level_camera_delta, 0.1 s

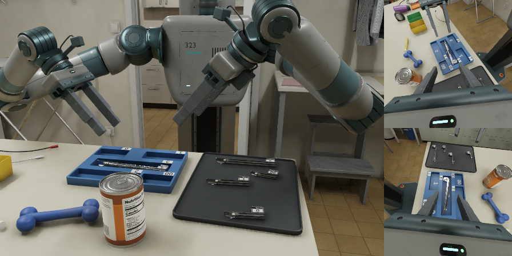R -213 265 787, 63 75 -18, -28 0 -96, 60. L -6 204 683, -58 75 32, 48 0 88, 70. Camera 387, 0 33 94, 100 1 0

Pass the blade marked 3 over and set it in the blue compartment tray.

R494490501500500500500 L500500500500500500500
